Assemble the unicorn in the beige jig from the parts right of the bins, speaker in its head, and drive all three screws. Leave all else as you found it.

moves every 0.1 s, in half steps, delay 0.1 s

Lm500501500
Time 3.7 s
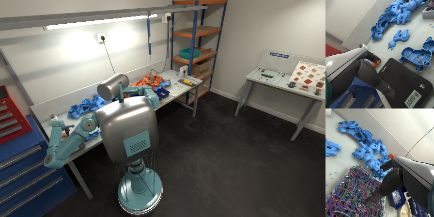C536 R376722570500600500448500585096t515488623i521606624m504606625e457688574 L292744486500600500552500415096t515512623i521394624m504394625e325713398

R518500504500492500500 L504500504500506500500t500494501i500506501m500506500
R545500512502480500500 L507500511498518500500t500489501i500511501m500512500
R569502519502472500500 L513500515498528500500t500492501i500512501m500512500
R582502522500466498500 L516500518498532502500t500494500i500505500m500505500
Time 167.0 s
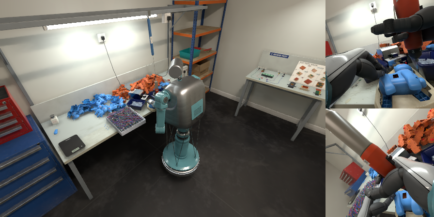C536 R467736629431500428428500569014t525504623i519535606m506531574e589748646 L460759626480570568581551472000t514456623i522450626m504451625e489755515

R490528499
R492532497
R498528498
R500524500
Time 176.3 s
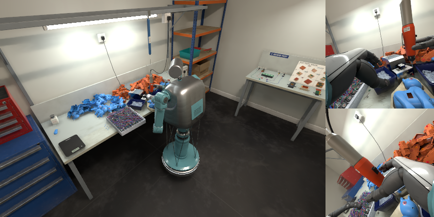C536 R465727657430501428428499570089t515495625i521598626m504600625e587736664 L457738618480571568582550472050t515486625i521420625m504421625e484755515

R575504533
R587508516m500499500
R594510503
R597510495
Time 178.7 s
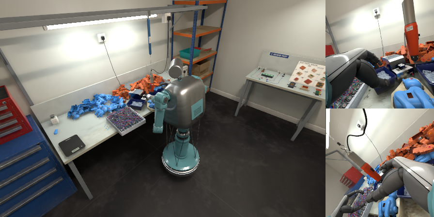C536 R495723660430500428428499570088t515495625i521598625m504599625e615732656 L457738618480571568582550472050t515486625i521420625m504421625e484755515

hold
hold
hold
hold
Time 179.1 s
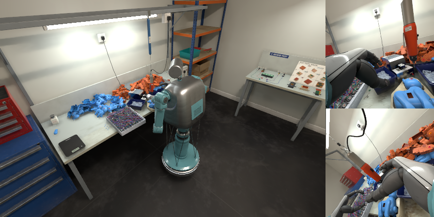C536 R495723660430500428428499570088t515495625i521598625m504599625e615731656 L457738618480571568582550472050t515486625i521420625m504421625e484755515

hold
hold
hold
hold
hold
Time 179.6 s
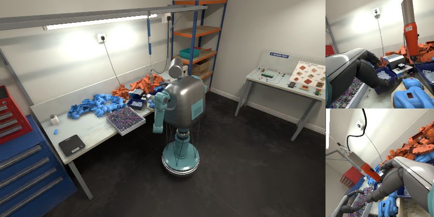C536 R495723660430500428428499570088t515495625i521598625m504599625e615731656 L457738618480571568582550472050t515486625i521420625m504421625e484755515

hold
hold
hold
hold
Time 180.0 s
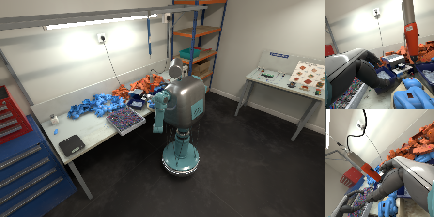C536 R495723660430500428428499570088t515495625i521598625m504599625e615731656 L457738618480571568582550472050t515486625i521420625m504421625e484755515

hold
hold
hold
hold
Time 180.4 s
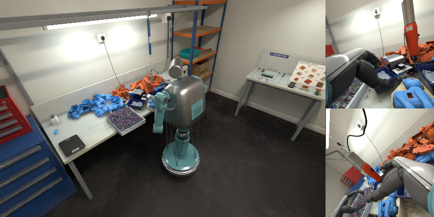C536 R495723660430500428428499570088t515495625i521598625m504599625e615731656 L457738618480571568582550472050t515486625i521420625m504421625e484755515

done
